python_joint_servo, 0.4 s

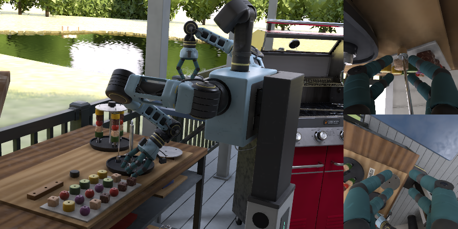R joints 122 68 -97 94 -76 112 -1, 442 -373 338, -1 0 -100, -88 -48 0, 27, tips 19 -22 131, 19 22 131, -19 22 131, -19 -22 131. L joints 96 13 -128 119 -114 101 -103, 379 166 55, 39 61 -69, -83 55 2, 25, tips 19 20 131, 19 -21 131, -19 -20 131, -19 20 131. Torso joints 745. Base. Camera -467 1403 639, 47 -85 -24, -87 -50 6
right.servo_j([2.137, 1.185, -1.694, 1.640, -1.320, 1.957, -0.009])
right.gripper.move(0.027)
right.move_thumb(0.019, -0.022, 0.131)
right.move_index(0.019, 0.022, 0.131)
right.move_middle(-0.019, 0.022, 0.131)
right.move_ring(-0.019, -0.022, 0.131)
left.servo_j([1.676, 0.223, -2.228, 2.074, -1.989, 1.764, -1.804])
left.gripper.move(0.025)
left.move_thumb(0.019, 0.020, 0.131)
left.move_index(0.019, -0.021, 0.131)
left.move_middle(-0.019, -0.020, 0.131)
left.move_ring(-0.019, 0.020, 0.131)
torso.move(0.745)
base.move(0.000, 0.000, 0.000)

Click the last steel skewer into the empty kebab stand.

left.servo_j([1.667, 0.246, -2.225, 2.071, -1.989, 1.723, -1.828])
left.gripper.move(0.024)
left.move_thumb(0.019, 0.021, 0.131)
left.move_index(0.019, -0.020, 0.131)
left.move_ring(-0.019, 0.021, 0.131)
